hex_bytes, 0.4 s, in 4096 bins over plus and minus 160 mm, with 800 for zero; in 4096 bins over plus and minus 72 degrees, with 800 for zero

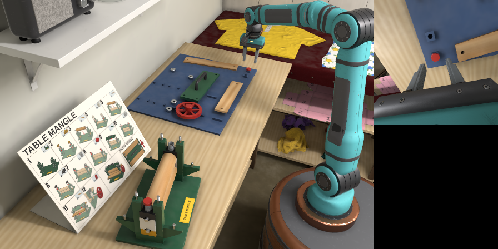R 321 856 1640, 0 100 0, -92 0 40, 46. Base. Camera 934, 1 61 79, 100 -1 0

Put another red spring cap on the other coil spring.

7FE7F986A80080080095B800800800
